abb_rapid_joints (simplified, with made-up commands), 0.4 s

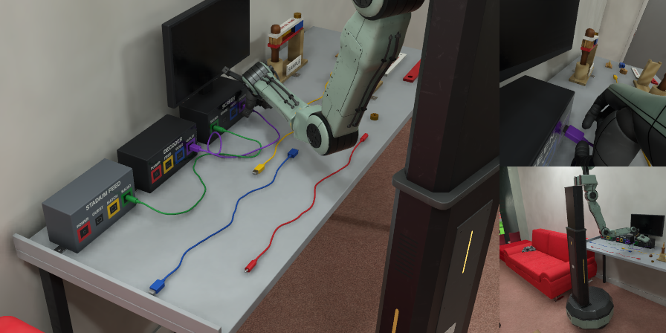R joints 15 14 79 -31 -57 77, 678 -239 40, 40 1 -92, 23 -97 8, 13, tips 19 33 128, 23 76 131, 8 54 78, -13 51 69. Torso joints 720. Base. Camera -641 1056 1073, 60 -58 -56, -70 -72 0
MoveAbsJ [15.4,14.1,79.4,-31.1,-56.7,77.1], v10, fine, tool0;
g_MoveTo 12.6;
Set_thumb [19.4,33.3,128.2];
Set_index [23.4,76.1,130.9];
Set_middle [8.1,54.0,77.8];
Set_ring [-13.4,50.6,69.5];
Set_torso [719.8];
Set_base [0.0,0.0,0.0];

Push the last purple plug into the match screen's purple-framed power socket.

MoveAbsJ [16.4,12.2,81.1,-30.3,-55.1,74.7], v40, fine, tool0;
g_MoveTo 13.4;
Set_thumb [22.3,33.9,128.9];
Set_index [23.1,78.5,130.2];
Set_middle [8.1,53.1,87.9];
Set_ring [-13.3,48.1,78.6];
Set_base [0.1,0.0,0.0];
